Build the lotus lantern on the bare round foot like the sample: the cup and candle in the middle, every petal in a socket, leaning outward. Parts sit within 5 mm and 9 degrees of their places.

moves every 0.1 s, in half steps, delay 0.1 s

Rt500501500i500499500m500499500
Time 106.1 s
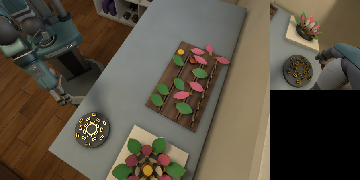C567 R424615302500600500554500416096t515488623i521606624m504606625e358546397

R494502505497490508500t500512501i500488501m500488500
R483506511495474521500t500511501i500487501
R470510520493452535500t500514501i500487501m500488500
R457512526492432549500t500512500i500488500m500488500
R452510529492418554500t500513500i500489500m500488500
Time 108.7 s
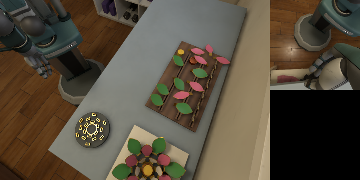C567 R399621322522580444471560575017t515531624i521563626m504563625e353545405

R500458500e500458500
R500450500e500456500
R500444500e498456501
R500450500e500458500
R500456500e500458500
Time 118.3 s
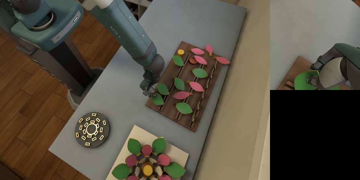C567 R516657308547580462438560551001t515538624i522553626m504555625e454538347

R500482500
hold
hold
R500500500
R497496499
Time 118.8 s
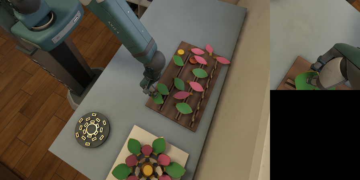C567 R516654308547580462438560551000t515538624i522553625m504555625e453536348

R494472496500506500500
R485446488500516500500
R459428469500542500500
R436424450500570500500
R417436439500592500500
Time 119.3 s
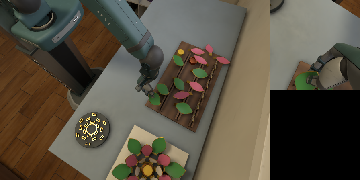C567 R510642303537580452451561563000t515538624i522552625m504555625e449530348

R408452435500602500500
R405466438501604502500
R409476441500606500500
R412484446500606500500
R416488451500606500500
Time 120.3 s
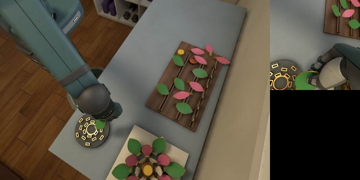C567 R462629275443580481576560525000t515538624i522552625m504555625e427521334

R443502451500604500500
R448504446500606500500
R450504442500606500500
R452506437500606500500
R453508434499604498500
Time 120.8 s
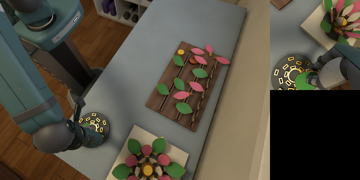C567 R448630263452580537563560452000t515538624i522552625m504555625e419526324

R455512431500602500500
R457514430500596500500
R461520432500588500500
R464524438497578499500
R468534447497564499500
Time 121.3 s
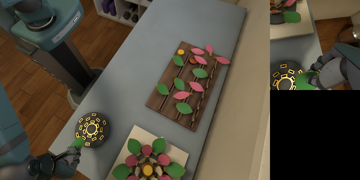C567 R439634245497579561503561421000t515538624i522552625m504555625e411535313

R475542456498550501500
R485548476500530500500
R497546495
R504536507
R505528513
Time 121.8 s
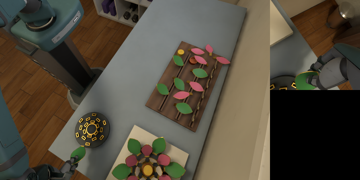C567 R435645238516580558478561423000t515538624i522552625m504555625e409546307

R504522512
R504518512
R501510506
hold
R500500500
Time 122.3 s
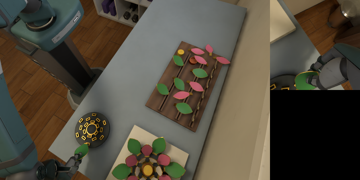C567 R436650240516580558479560423000t515538624i522552625m504555625e409546307

hold
hold
R501508502
R501514502
R500514500m500497498
R500510500
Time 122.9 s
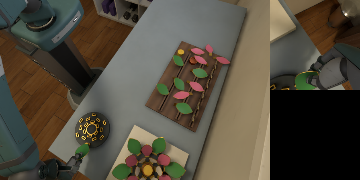C567 R436652241516580558479560423000t515538624i522552625m504555625e409547307

R499508498
R499508498
R498510496
R498512496
R499512494
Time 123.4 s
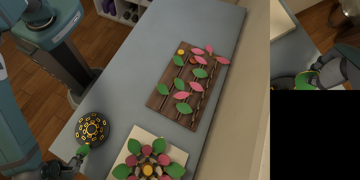C567 R436655240516580558479560423000t515538624i522552625m504554625e410549306

R499512494
R499512498
R500510500
hold
R500502500
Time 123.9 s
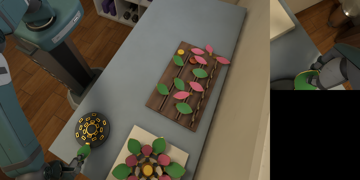C567 R436657239516580558479560423000t515538624i522552625m504554625e410552305

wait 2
Rt501504499i499498499m500499500
Rt500499500i500499500m500499500
Rt500498500i500502500m500502500
Rt500496500i500504500m500504500
Rt500494500i500509500m500507500
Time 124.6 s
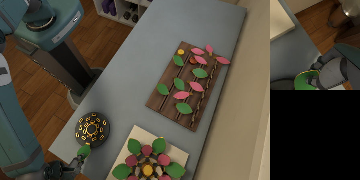C567 R436658239516580558479560423002t515537624i521553626m504555625e410552305

Ri500508500
Rt500498500i500505500m500503500
hold
R499494489t500499500i500502500m500502500
R497484472
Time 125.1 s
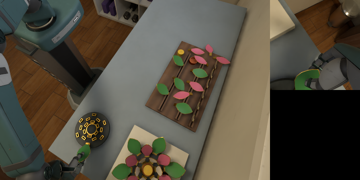C567 R436658239516580558479560423014t515532624i521562625m504561625e410552305

R496466466500498500500
R501444475500494500500
R513434511500470500500
R531440560500434500500
R542454595500408500500
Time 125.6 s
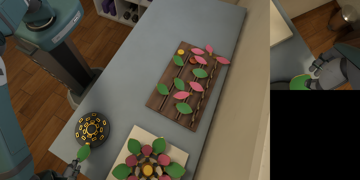C567 R436647235510580559486560421017t515531624i521563625m504563625e409551305

R545470605500400500500
R545482601500398500500
R544488594500396500500
R544490590501396502500
R544492585501396502500
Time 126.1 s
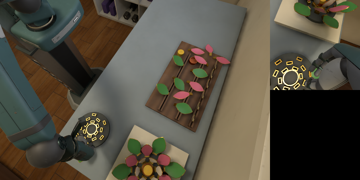C567 R445639260461580545553559439017t515531624i521563625m504563625e417531319

R545496578501398502500
R547498575500398500500
R552498570500398500500
R553498567501398502500
R558500565501396502500
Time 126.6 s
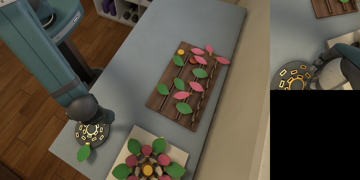C567 R456638279441580494580560507017t515531624i521563625m504563625e425522331

R562502563501398502500
R566504563500398500500
R571502564500398500500
R574504565500398500500
R579506567500398500500
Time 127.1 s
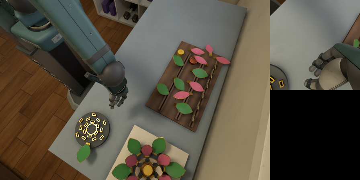C567 R474638294470580448540560569017t515531624i521563625m504563625e433519343

R582508572501398502500
R584510576501396502500
R586514580500396500500
R588518583500398500500
R579532579500408500500
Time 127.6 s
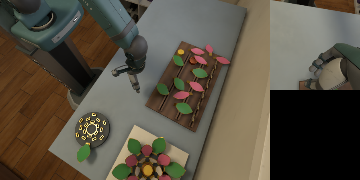C567 R498641314524580445467560573017t515531624i521563625m504563625e443520353

R566554567500422500500
R551560543499448498500
R539550511499476498500
R525532492
R509514491500500500500
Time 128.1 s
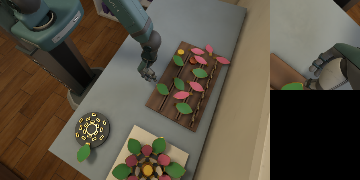C567 R516653329551580468432560543017t515531624i521563625m504563625e453530358

hold
hold
hold
R512508492
R523514484
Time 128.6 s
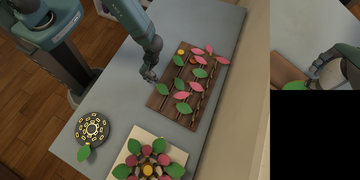C567 R517655328551580468432560543017t515531624i521563625m504563625e455532358

R527518479
R525518483
R522516486
R520512487
R512508492
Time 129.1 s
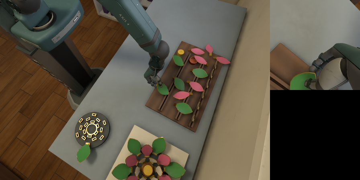C567 R523659324550580468432560543017t515531624i521563625m504563625e458539355

hold
hold
Rt500505500i500495500m501495500
hold
Rt500505500i500494500m500495500
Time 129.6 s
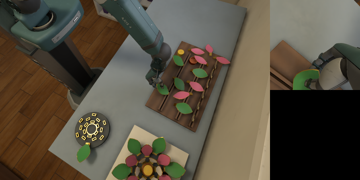C567 R525660323551580468432560543016t515531624i521563626m504563625e459541355

Rt500505500i500494500m500495500
Rt500505500i500494500m500495500
Rt500505500i500494500m500495500
R500498500t500500499m500495500
R502494499t500504498i499497498m500499499
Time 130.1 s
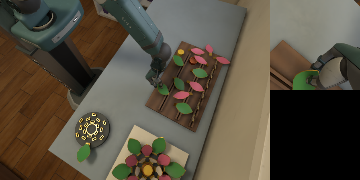C567 R525660323551580468432560543002t515538625i522555626m504555626e459541355

R502490499t501509497i499495498
R500486500t501511497i499496498
R498480501m500499499
R500476500t501508498m500497499
R500474500t501507498i500494498
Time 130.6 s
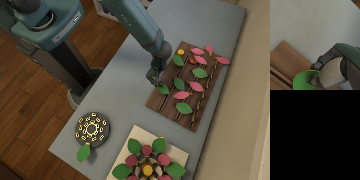C567 R525657323551580468432560543001t515539624i521554626m504556625e458539355

R500484500
hold
hold
R497474495500506500500
R489444488500514500500
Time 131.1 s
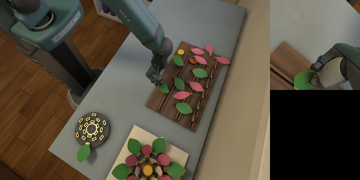C567 R525654323551580468432560543000t515539624i522553626m504555625e457537355

R472424467500534500500
R455420442500556500500
R440430423500578500500
R429448415500592500500
R424464413500600500500
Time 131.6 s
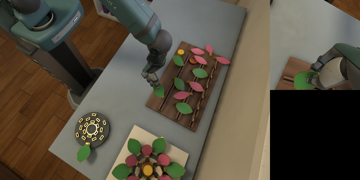C567 R515636311535580451454560565000t515539624i522553626m504555625e448526353

R423476416500602500500
R425484419500602500500
R427490423500602500500
R431496427500602500500
R434498428500602500500
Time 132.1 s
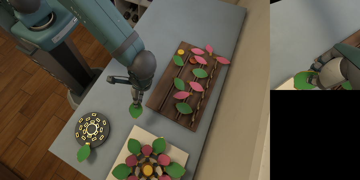C567 R494630288481580443525560576000t515539624i522553626m504555625e440525342

R439500430500600500500
R442502431500600500500
R448506430500602500500
R453508430500600500500
R458510432499594498500
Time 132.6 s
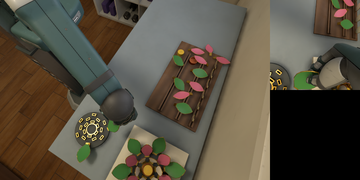C567 R476630271443580482576560525000t515539624i522553626m504555625e434530330

R462514434499590498500
R469518440500582500500
R475526443500572500500
R481538454499556498500
R484548465499540498500
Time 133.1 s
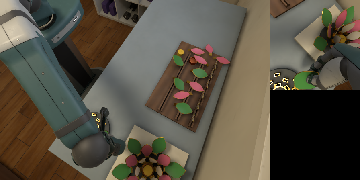C567 R467634256446580528571561463000t515539624i522553626m504555625e429542318

R491548482500522500500
R495544496
R494534505
R491526509
R491520509497500499500
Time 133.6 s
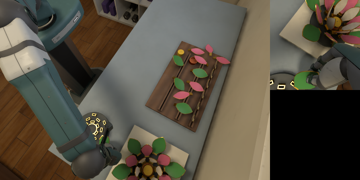C567 R465646252453579538562561450000t515539624i522553626m504555625e428551313

R493518508
hold
hold
R500500500
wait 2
R498504501
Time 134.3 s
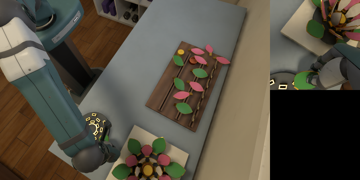C567 R463650253453580537563560450000t515539624i522553626m504555625e428549314

R498508501
R498510501
R500510500
R500510500
R500508500
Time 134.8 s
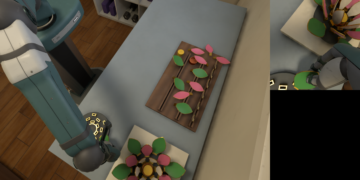C567 R463652253453580537562560450000t515539624i522553626m504555625e428550313

R502508499
R504508498
R504510498
R505512497
R505514497
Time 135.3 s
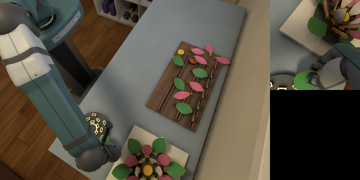C567 R463654253453580537562560450000t515539624i522553626m504555625e429552313

R505514497
R504512498
R502510499
hold
hold
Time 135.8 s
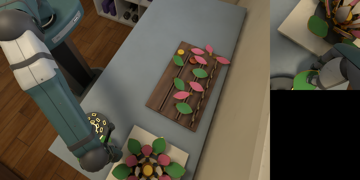C567 R464657252453580537562560450000t515539624i522553626m504555625e429556312

hold
Rt501506498i499496498m500498499
Rt500502500i500499500m500499500
Rt500499500i500501500m500501500
Rt500497500i500503500m500503500
Rt500495500i500505500m500505500
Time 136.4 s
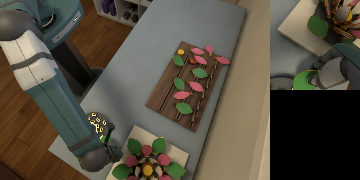C567 R464657252453580537563560450002t515538625i522555626m504555626e429556312

Rt500493500i500508500m500507500
Rt500495500i500506500m500504500
Rt500498500i500503500
R504498498t500498500i500502500m500502500
R515488490494500496500
